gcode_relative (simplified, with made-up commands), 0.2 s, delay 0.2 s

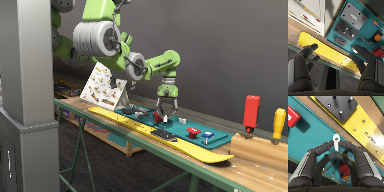R 466 -88 929, 1 0 -100, -65 76 0, 5, tips 19 -9 147, 18 11 147, -18 5 145, -18 -6 146. L 468 252 1010, 0 0 -100, 49 -87 0, 94, tips 18 55 147, 18 -55 147, -18 -55 147, -18 55 147. Base. Camera -359 -856 1249, 65 73 -20, 75 -66 4

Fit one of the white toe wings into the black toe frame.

T1 G91 G1 X-31.9 Y-4.9 Z2.6 A0.2 B0.2 C18.5 S0.0
T2 G91 G1 X0.0 Y0.0 Z0.0 A0.0 B0.0 C0.0 S94.2
